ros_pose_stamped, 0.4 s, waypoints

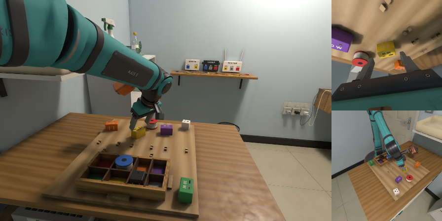R 694 -99 76, 26 37 -89, -81 59 0, 72. Camera 58 -268 402, 92 9 -37, 11 -99 3
pose: {position: {x: 0.6939, y: -0.0990, z: 0.0765}, orientation: {x: -0.443, y: 0.866, z: 0.105, w: 0.206}}
gripper: {position: 0.0720}

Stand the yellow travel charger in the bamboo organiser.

pose: {position: {x: 0.6997, y: -0.0902, z: 0.0565}, orientation: {x: -0.442, y: 0.866, z: 0.106, w: 0.206}}
